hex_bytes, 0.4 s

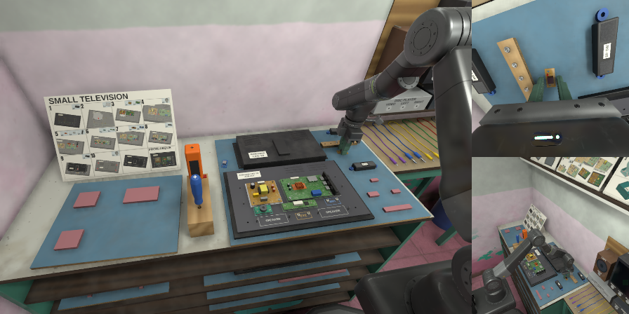R 441 610 747, 0 100 0, -1 0 -100, 26. Base. Camera 637, 0 66 75, 100 0 0

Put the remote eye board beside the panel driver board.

800800800800800800FFF800800800
